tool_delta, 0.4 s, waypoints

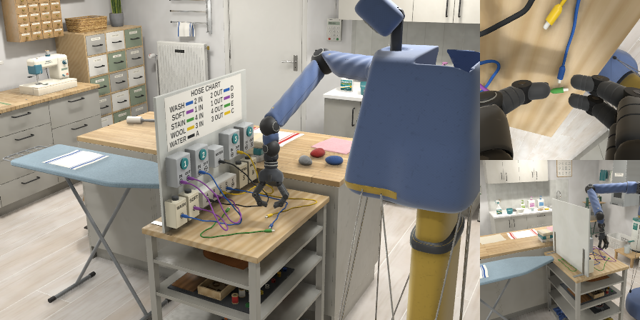R 112 1040 2437, -2 99 -14, 99 0 -17, 26, tips 0 -25 158, 15 24 160, -15 24 160. Base. Camera 1134, -1 32 95, 100 2 0

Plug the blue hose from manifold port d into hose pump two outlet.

R504502590500499510500t500500500i500500500m500501500 B500500500
